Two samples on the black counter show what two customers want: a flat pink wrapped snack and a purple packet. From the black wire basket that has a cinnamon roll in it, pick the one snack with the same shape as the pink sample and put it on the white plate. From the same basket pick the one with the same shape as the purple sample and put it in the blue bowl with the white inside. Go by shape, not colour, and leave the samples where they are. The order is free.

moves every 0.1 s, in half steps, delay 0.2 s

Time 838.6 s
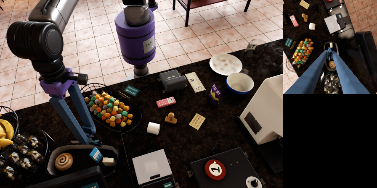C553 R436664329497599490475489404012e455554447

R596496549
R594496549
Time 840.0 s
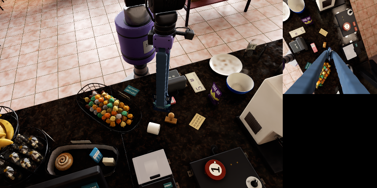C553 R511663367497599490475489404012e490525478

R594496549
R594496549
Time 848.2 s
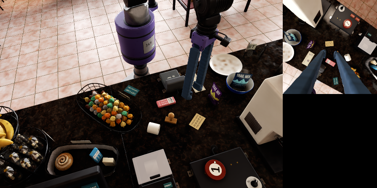C553 R536676380498600495421496439048e503528477

R404496455500532502500
R404498455500532500500
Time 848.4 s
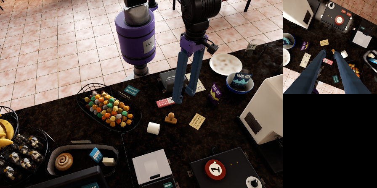C553 R526676374498600496413496451046e498529474

R404500455498534500500
R406496455498534500500
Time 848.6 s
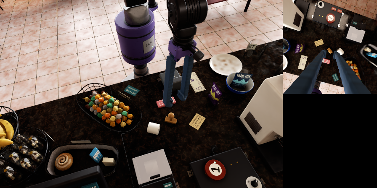C553 R516676369498600497408497462045e493531470

R406496453500534502500
R404500453500532502500
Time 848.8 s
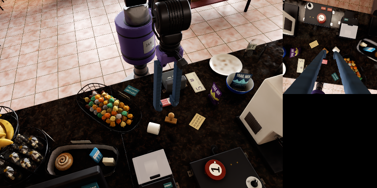C553 R505676364498600497403498474045e488533466

R404498453498532500500
R404496455498532500500
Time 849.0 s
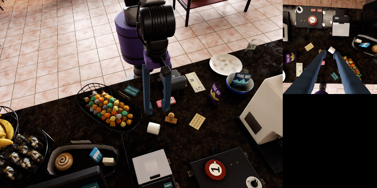C553 R495676358498600499401498487045e484537462

R404498453500532500500
R406500451500530502500
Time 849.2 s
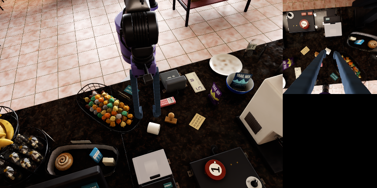C553 R484676353499600499400499499045e478540458

R404498453498528502500
R404498455498528500500
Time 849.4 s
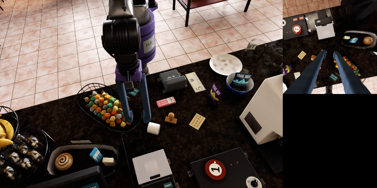C553 R474676347499600500401499511045e473545453

R406500455498526500500
R406506453498524500500
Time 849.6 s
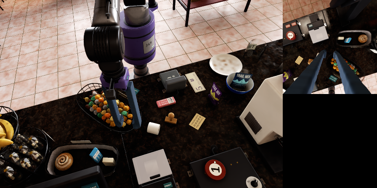C553 R463676342500600500402500522045e467550448

R406510453500522502500
R406514455500520502500
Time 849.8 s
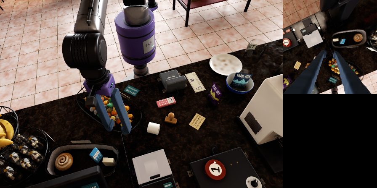C553 R453677337500600500405500531045e461557444

R412524454498520500500
R419528460498518500500
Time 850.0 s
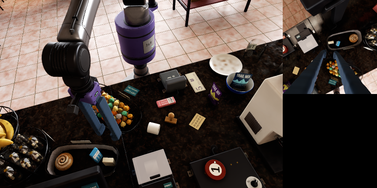C553 R442679331500600501408500539045e456566438

R433536467498510502500
R452544475498504502500
